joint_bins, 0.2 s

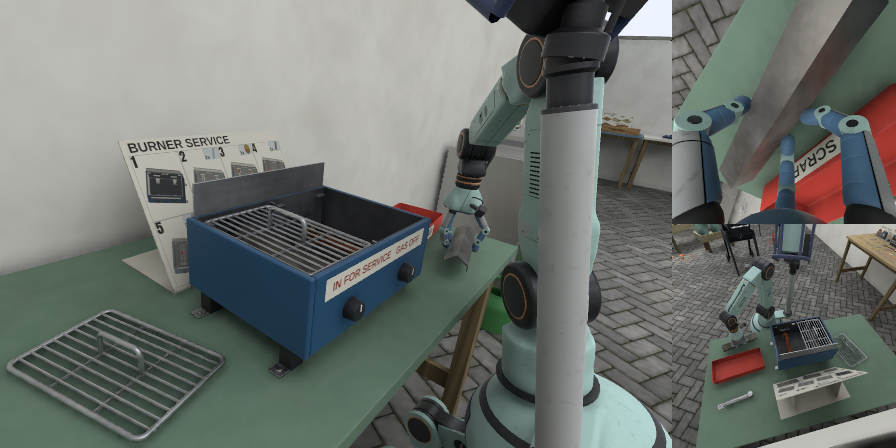R joints 49 -10 127 12 55 -71, 231 -224 805, -2 1 -100, 97 25 -2, 52, tips 0 -49 147, 21 17 144, -19 17 144. Torso joints 19. Base. Camera -52 696 1173, 55 -75 -36, -78 -62 10

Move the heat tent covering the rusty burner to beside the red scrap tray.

125 132 131 129 120 129 66 128 128 128 128 128 128 128 128 128 128 128 128 128
